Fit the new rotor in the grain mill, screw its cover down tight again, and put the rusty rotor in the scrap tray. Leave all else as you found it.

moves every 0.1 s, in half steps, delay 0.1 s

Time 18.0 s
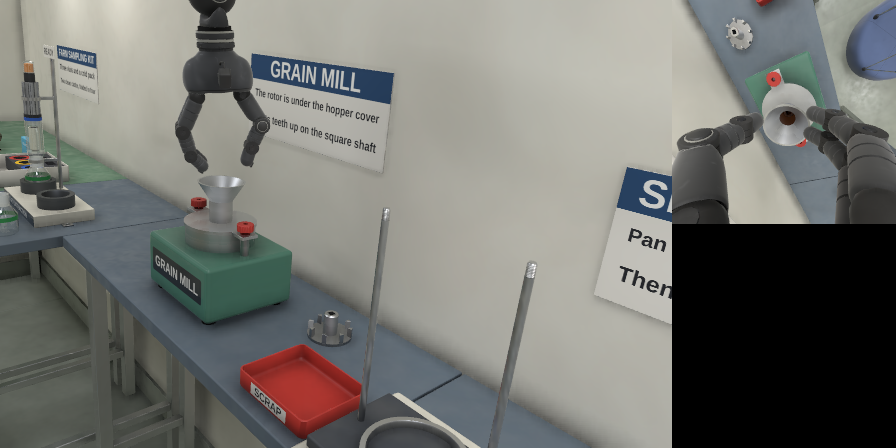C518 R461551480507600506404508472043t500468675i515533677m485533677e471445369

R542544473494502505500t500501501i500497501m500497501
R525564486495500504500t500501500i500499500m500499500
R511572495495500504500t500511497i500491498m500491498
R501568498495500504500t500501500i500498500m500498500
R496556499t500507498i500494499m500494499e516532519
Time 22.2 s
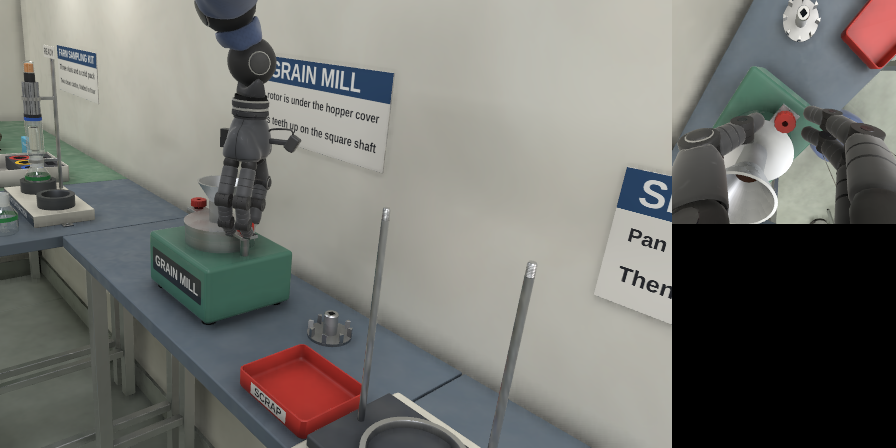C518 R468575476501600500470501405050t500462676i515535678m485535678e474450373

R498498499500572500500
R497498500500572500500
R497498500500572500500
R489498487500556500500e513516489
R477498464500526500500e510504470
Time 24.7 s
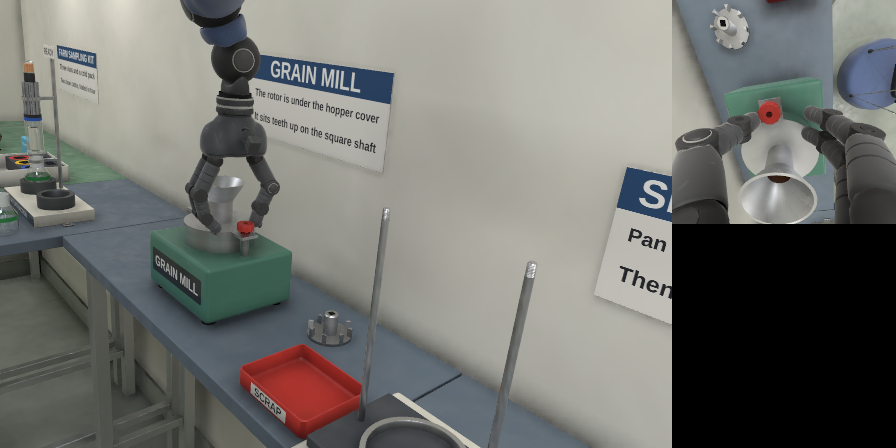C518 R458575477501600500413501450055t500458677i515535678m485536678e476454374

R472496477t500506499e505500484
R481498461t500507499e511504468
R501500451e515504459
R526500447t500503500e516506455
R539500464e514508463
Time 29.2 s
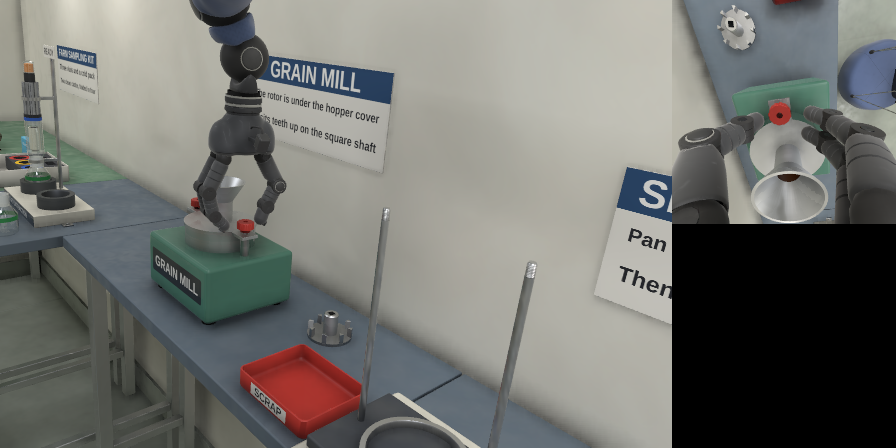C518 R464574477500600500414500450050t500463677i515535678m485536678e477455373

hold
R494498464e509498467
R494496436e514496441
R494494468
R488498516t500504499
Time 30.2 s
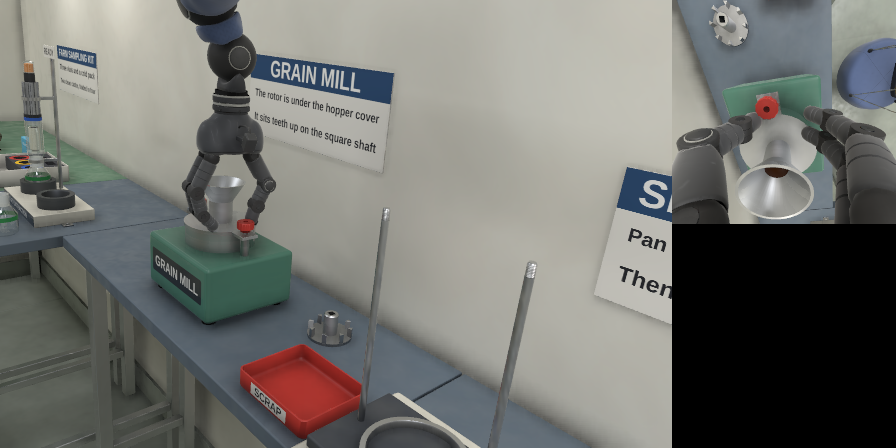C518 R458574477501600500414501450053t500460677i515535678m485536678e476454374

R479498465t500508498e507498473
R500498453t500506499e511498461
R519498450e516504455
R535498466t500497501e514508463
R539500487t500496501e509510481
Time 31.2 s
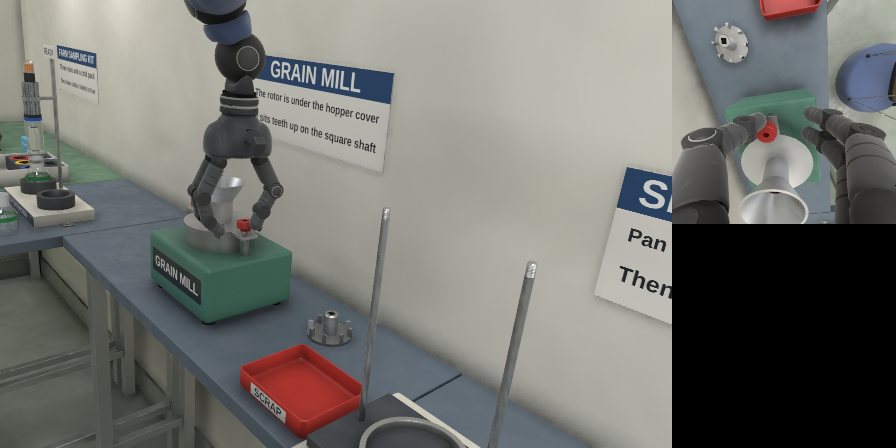C518 R464573473501600500413501450054t500459677i515535678m485536678e477454369

R464500533t500502500e491504536
R474498526t500504499
R493498517t500501499i500497500m500497500
R530500500t500505499
R556502484t500515496i500490498m500489498
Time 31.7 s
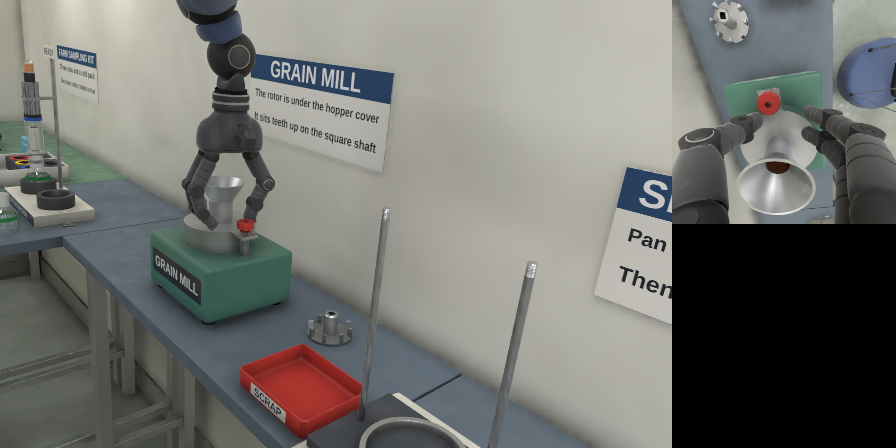C518 R460574479501600500414501449051t500461677i515534678m485535678e476455374

R542500486t500505500i500498500m500498500
R512498497t500506499i500495499m500495499
R496496502t500496502i500503501m500503501
Rt500502501i500498501m500498501
Rt500510501i500491501m500490501
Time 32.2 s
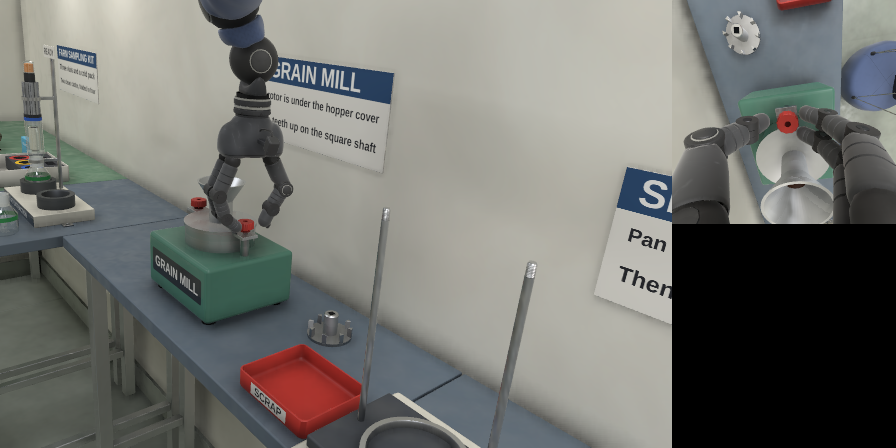C518 R468574477500600500414500449038t500469676i515529677m485529677e477456372

Rt500503499i500498500m500498500
Rt500514495i500489497m500489497
Rt500504500i500495500m500495500
Rt500501502i500497501m500497501
Rt500503499i500497499m500496499
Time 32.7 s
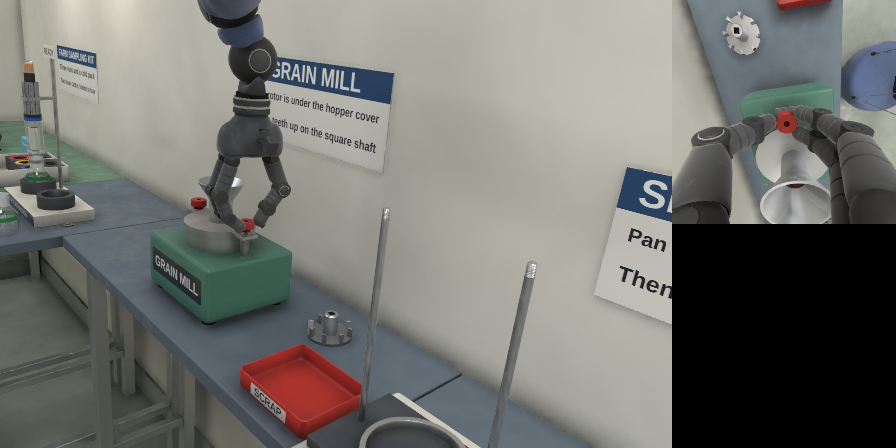C518 R468574477501600500414500450021t500478675i515521677m485522678e477456372

Rt500517492i500488495m500487494
Rt500528486i500480491m500478490
R497492500i500480492
R497488500t500527487i500478491m500476490
hold
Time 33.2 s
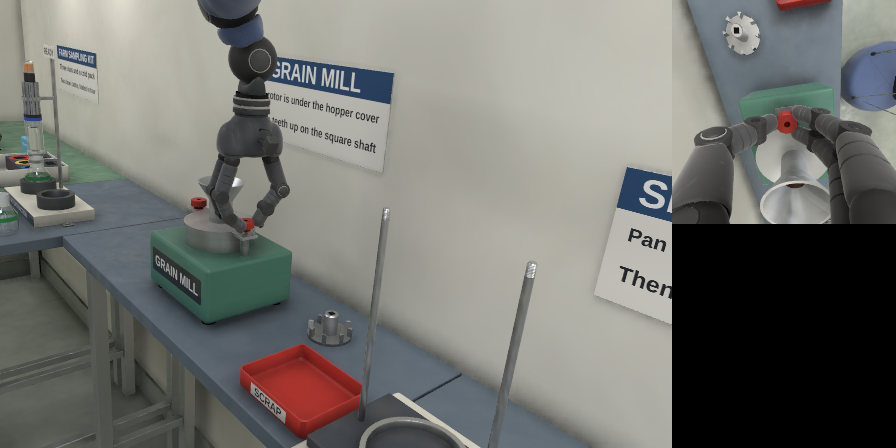C518 R468573477500600500414500449017t500481674i515519676m485521677e477455372

hold
Rt500525488i500480492m500477491
Rt500520492i500484495m500481494
R496494499500502500500t500518492i500486495m500483494
R490484493500510500500
R485476487500518500500
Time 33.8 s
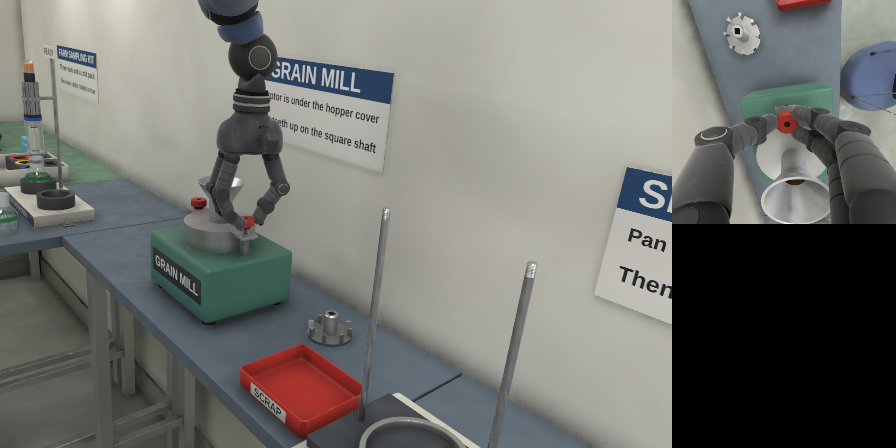C518 R468573476500600500413500451017t500480675i515519677m485521677e477455371

R478484476500526500500e504498481
R470500470500530500500e508504479
R468512469500532500500t500520491i500484494m500481493
R470518470500534500500t500523490i500482493m500479492
R474526474500534500500t500526487i500479491m500476490
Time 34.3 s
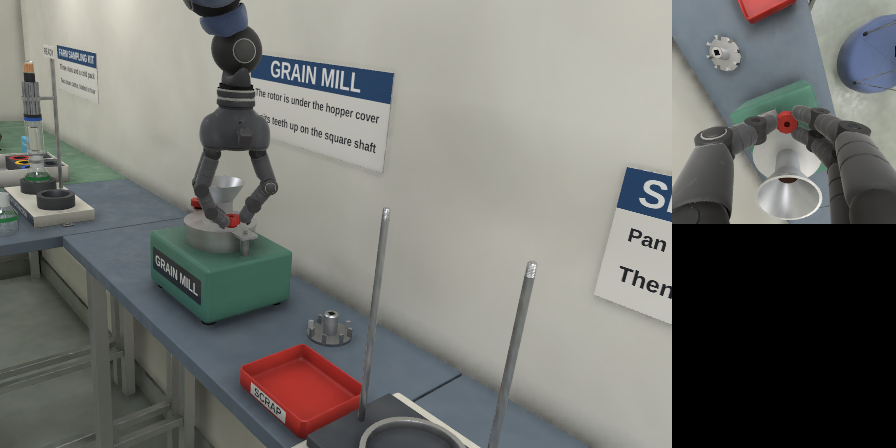C518 R461572469501600500403501476017t500481675i515519677m485521677e479456365

R478532479499532502500t500527486i500478491m500475489
R483536485499532502500
R490540493500532500500t500527487i500479491
R495538496500522500500e512526504
R497530498500512500500
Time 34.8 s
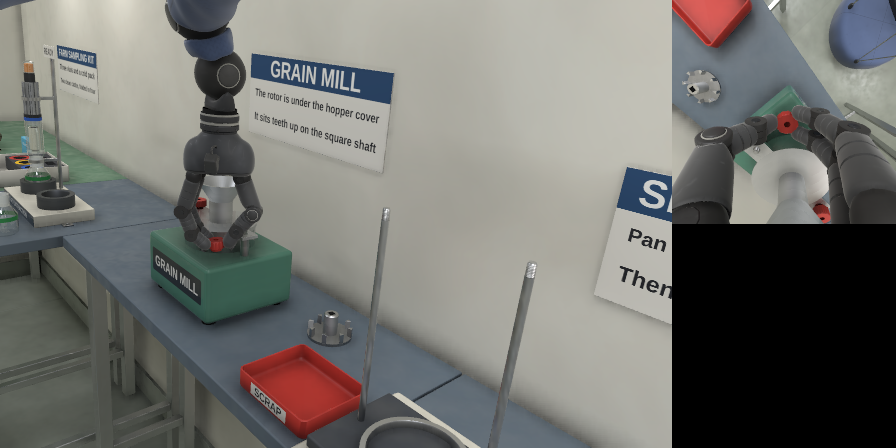C518 R458582465501600500400501506017t500481674i515519677m485521677e483463365

R496514499
R497502500500502500500
R497498500
hold
Rt500520491i500484494m500481493
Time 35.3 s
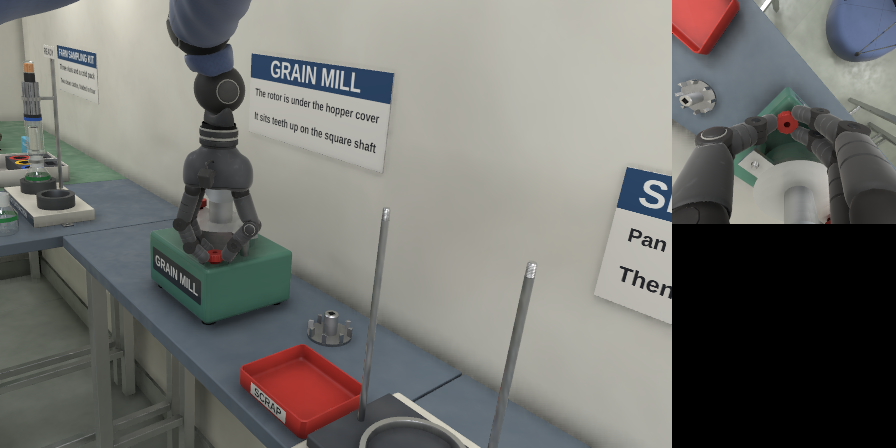C518 R457586465500600500401500510017t500481674i515519677m485521677e484465365

Rt500507497i500494498m500493498
Rt500499500i500501500m500501500
Rt500498500i500502500m500502500
Rt500498500i500503500m500503500
Rt500497500i500504500m500504500
Rt500494501i500507501m500505500
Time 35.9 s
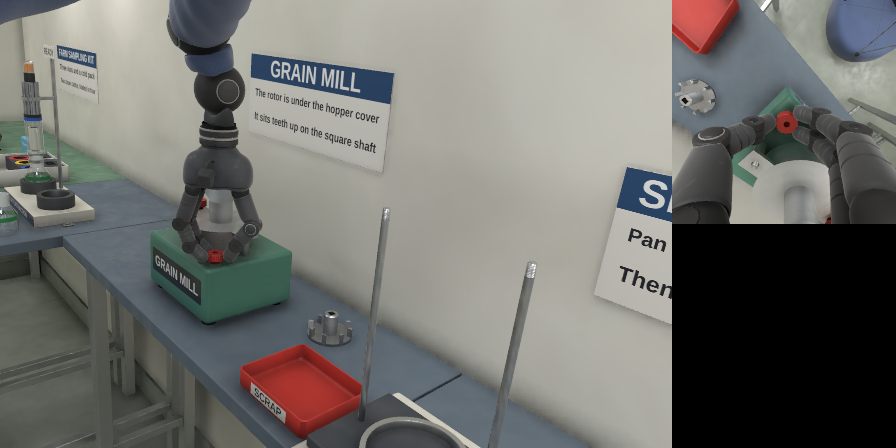C518 R458586465500600500401500510024t500477675i515523677m485524678e484465365

Rt500493501
hold
Rt500497501
R497492500t500498501i500502500m500502500
R497466500500496500500
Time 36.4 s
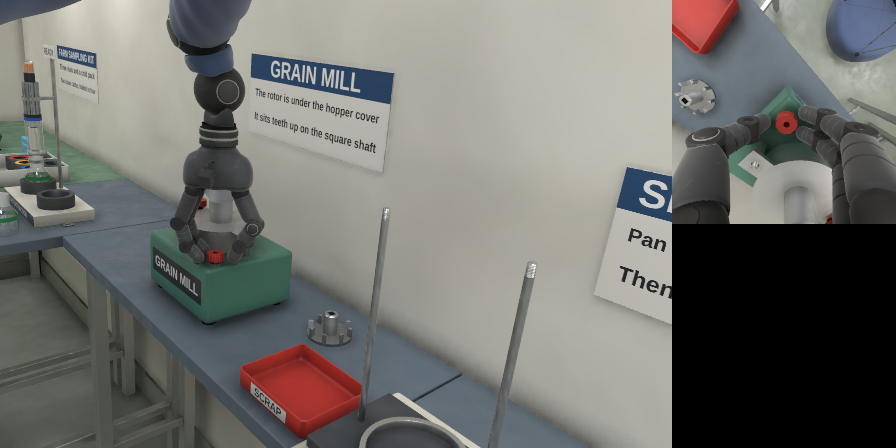C518 R457585465500600500401500510036t500470676i515528678m485528678e483465365

R497436500500490500500t500498500i500502500m500502500
R494416505500480500500i500502500e479454487
R491408513500470500500t500498500i500503500m500502500e471446496
R484410528498464499500t500498500i500502500e456428513
R479416542498464499500t500498500i500502500m500503500e442420529
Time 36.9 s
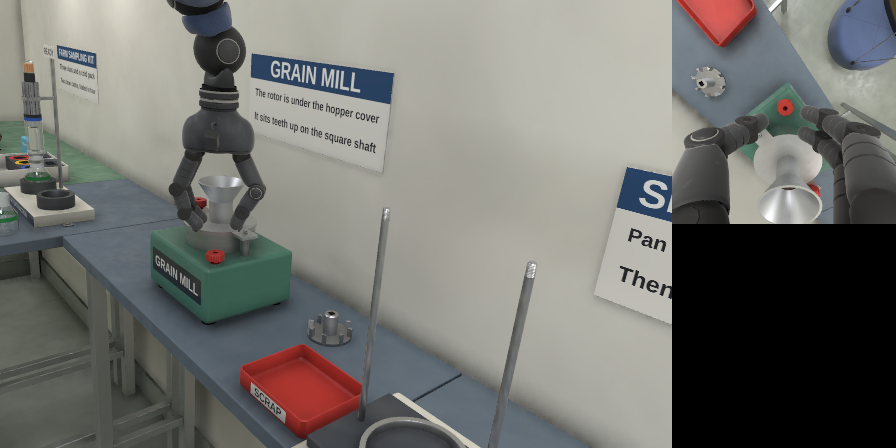C518 R456566467500600501400500492041t500468676i515531678m485531678e476450364

R472428559498464499500t500498500e444438546
R468444571500464500500t500498500i500502500m500503500e455462559
R467462580500464500500t500498500i500502500e458476571
R465474586500464500500t500497500i500503500m500502500e458486578
R461488588500464500500t500498500e460496582
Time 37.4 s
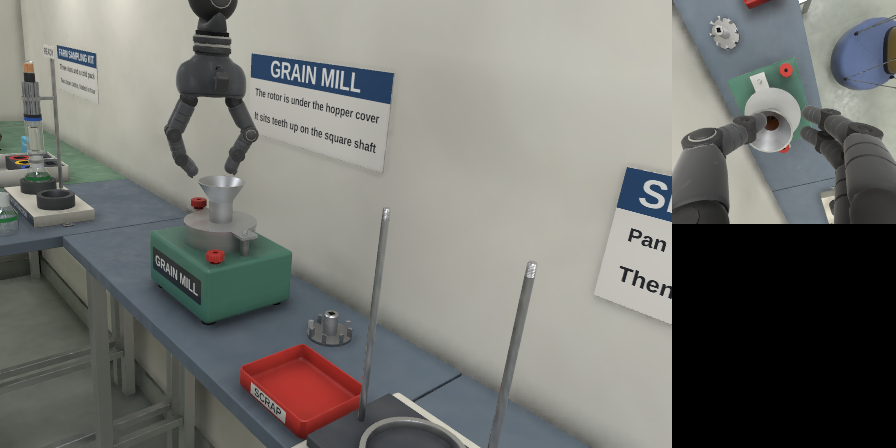C518 R449551485500600500409500458047t500465676i515534678m485534678e461438381

R460504585501464498500e463504582
R466532574501464498500e475516576
R474556560503464500500e486530567
R483576540503464500500
R491586519501466498500
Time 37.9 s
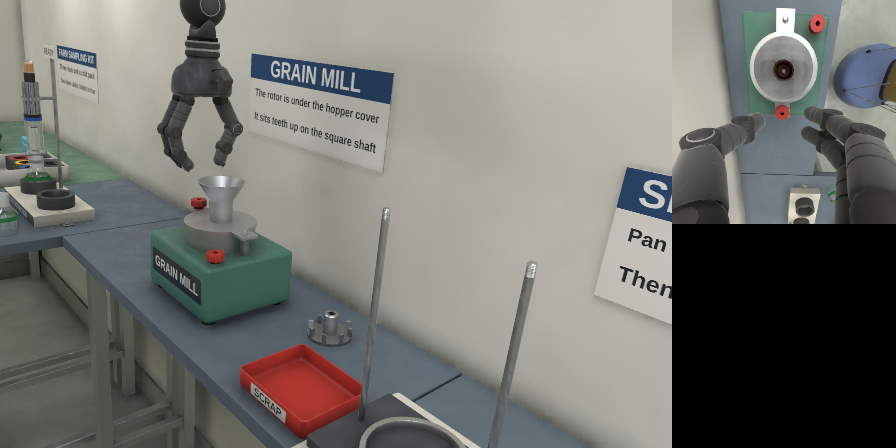C518 R441559505500600499429500429050t500463676i515535678m485535678e454442400

R494574505501476498500
R494552501502488501500
R497524498502496501500
R498506499
R497498500
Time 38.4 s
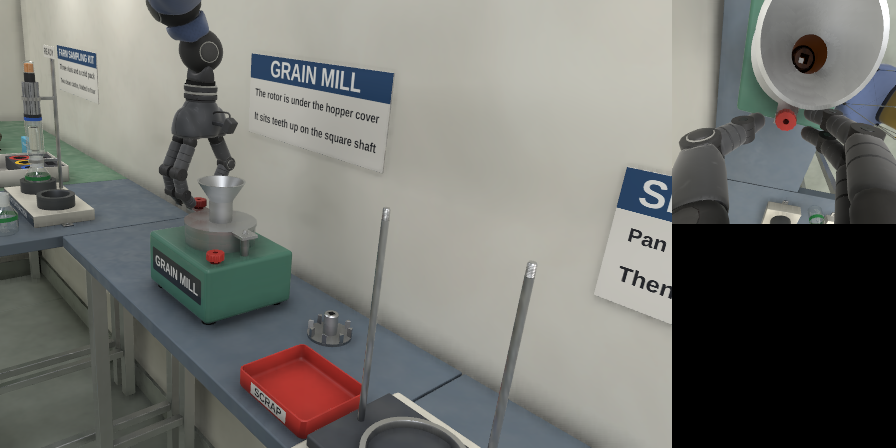C518 R440574507500600500441500419050t500463676i515536678m485535678e457449404

hold
R498498496
R496500472
R491502454e515492469
R479500477e503496492
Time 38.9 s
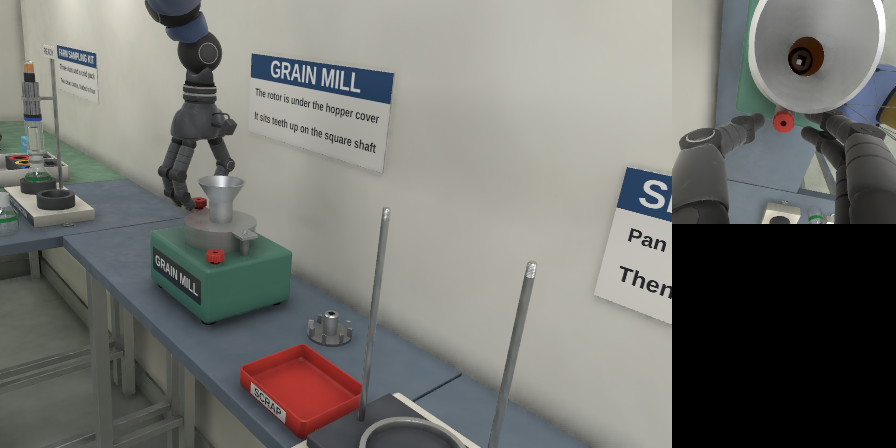C518 R439575502500600500441501419050t500462677i515536678m485535678e459447400

R466498512
R455498521
R451498509t500507499
R459498488500498500500t500509499
R474496471t500509499
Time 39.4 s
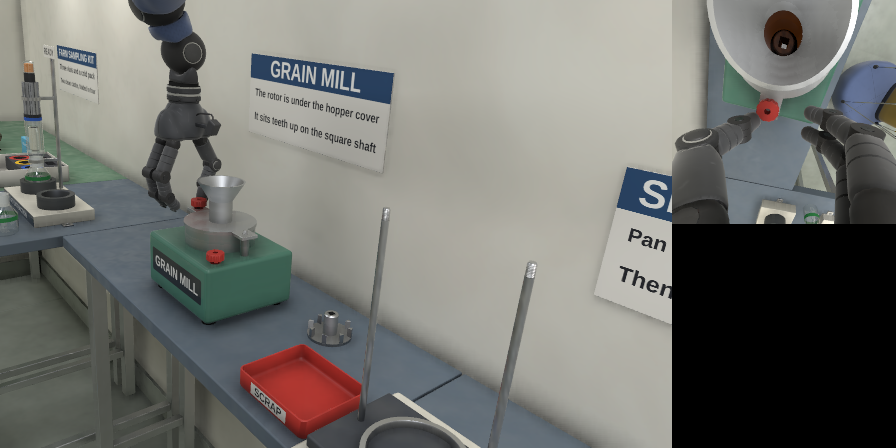C518 R431575504501600500441501419054t500459677i515536678m485535678e457447403

R494496461t500509499
R513498455
R536498462
R547498477t500498500e514500478
R543498499t500496501
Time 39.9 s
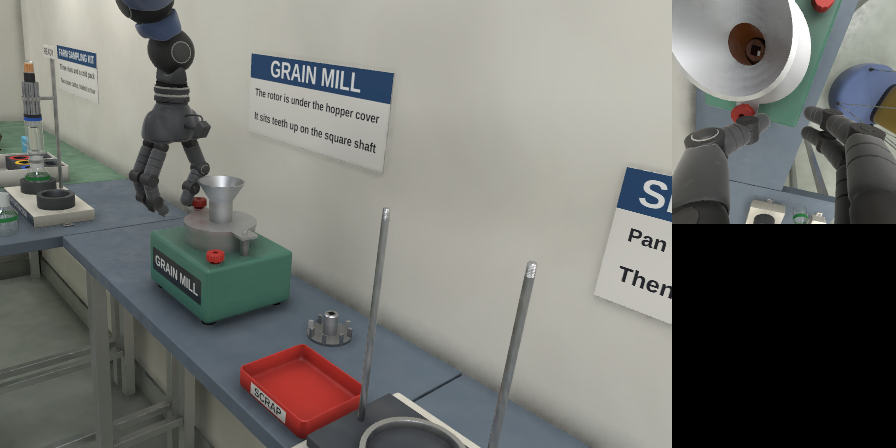C518 R433575494500600501442501419043t500470675i515536678m485535678e461446394

R531498518t500495501
R514498528t500495501
R498498536t500494501
R480498537t500493501
R463498537
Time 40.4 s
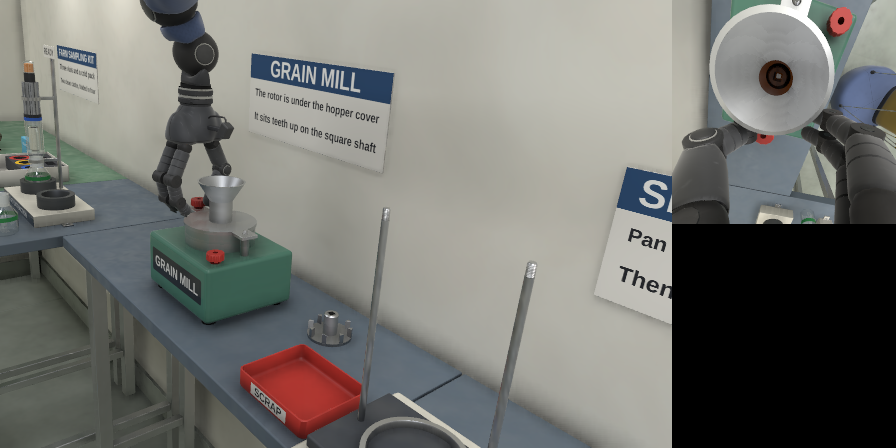C518 R439575500500600500441500419052t500460677i515536678m485535678e460448399

R452498525
R452498507
R459496488t500505499e495496504
R472496474t500506499
R491498461t500508499
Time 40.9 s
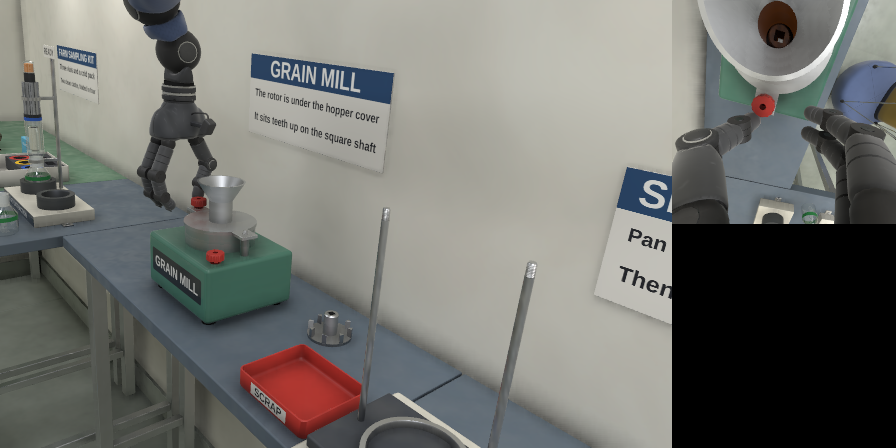C518 R429575502501600501442501419056t500457677i515536678m485535678e457447402

R510498455t500509499
R532498459t500507499
R554498467
R550498492t500496501
R537498514t500494501
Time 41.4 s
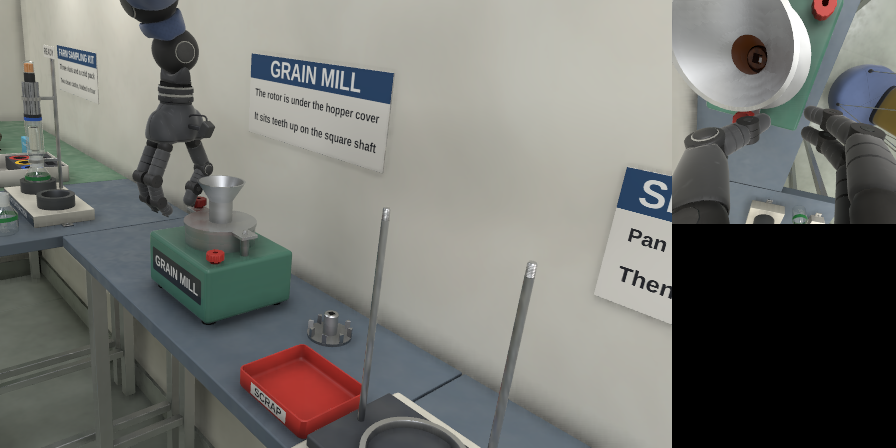C518 R436574493500600501442501418044t500469675i515536678m485535678e462447394

R513498529t500495501e487504525
R499496536
R481494536
R464496533t500499500
R454498523
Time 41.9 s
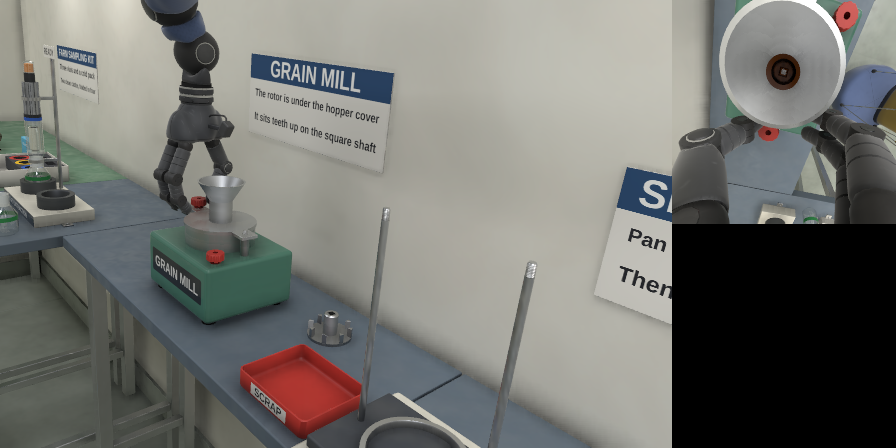C518 R438574501500600500441500419054t500459677i515536678m485535678e458447401

R452498507t500505499
R459498488t500507499
R472498474t500507499
R490498463t500508499
R509498454t500509499e516494467
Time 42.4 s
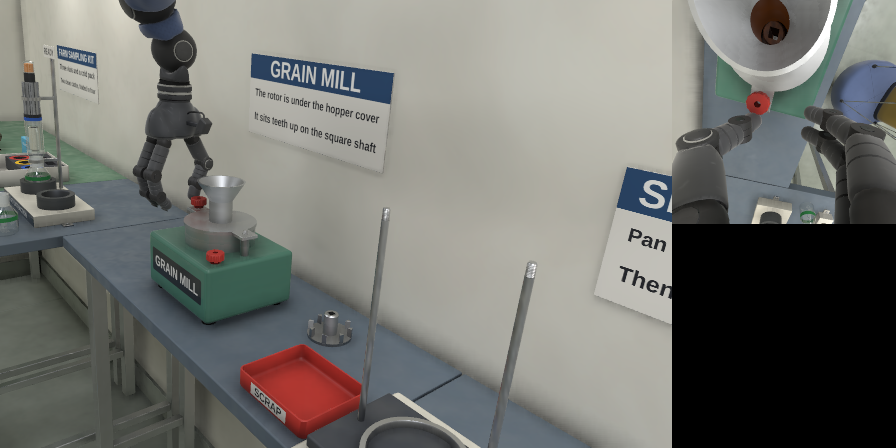C518 R429574501501600501442501418053t500460677i515536678m485535678e458447401

R531496458
R551498468
R549500491t500496501
R536500512t500494501
R514498528t500495501
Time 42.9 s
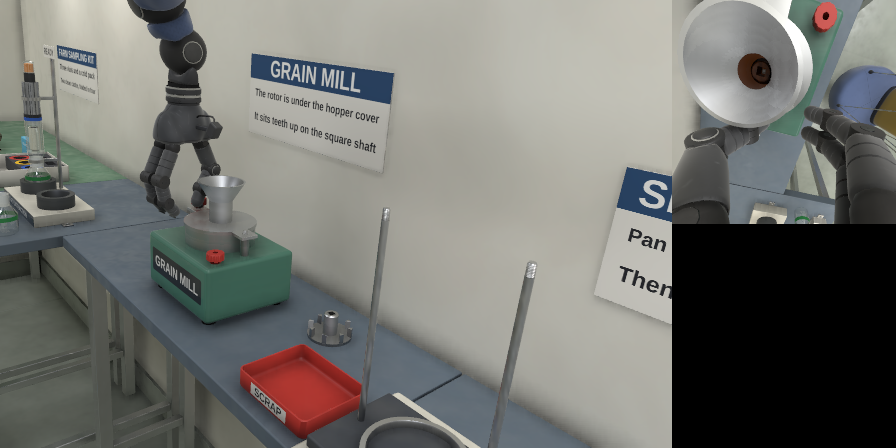C518 R438574494500600501442501419045t500468676i515536678m485535678e462447394

R500496534t500496501
R481496536t500496501
R465496534t500497500
R454496526
R451496509t500504499e486498519
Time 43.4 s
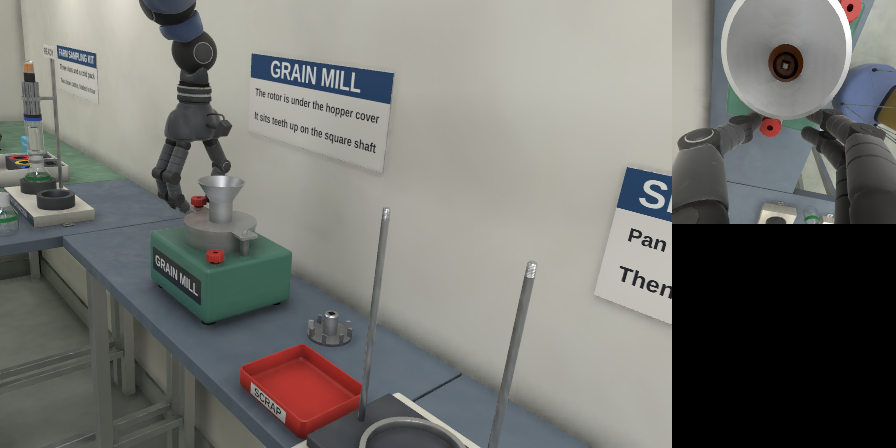C518 R436574503500600500441500419055t500458677i515536678m485535678e458448402

R458498489t500506499
R472498474t500507499
R490498463t500507499
R506498455t500508499
R532498456t500506499
